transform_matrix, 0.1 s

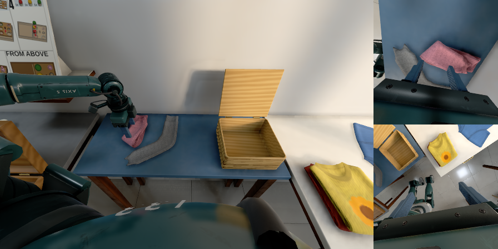R 371 -309 513, 0 0 -100, 0 -100 0, 110. L 398 408 78, 6 2 -100, 91 41 6, 59. Base. Head 23 46. Camera 104 31 531, 64 27 -72, 39 -92 0
right matrix: 1.000 -0.002 0.000 0.371 -0.002 -1.000 0.000 -0.309 0.000 0.000 -1.000 0.513; gripper: 0.110
left matrix: -0.414 0.909 0.056 0.398 0.910 0.413 0.020 0.408 -0.005 0.059 -0.998 0.078; gripper: 0.059
base: 0.000 0.000 0.000
head: 0.398 0.801

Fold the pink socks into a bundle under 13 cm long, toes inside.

right matrix: 1.000 -0.001 0.000 0.371 -0.001 -1.000 0.000 -0.309 0.000 0.000 -1.000 0.513
left matrix: -0.422 0.906 0.006 0.378 0.906 0.422 -0.002 0.401 -0.004 0.005 -1.000 0.079
head: 0.396 0.800
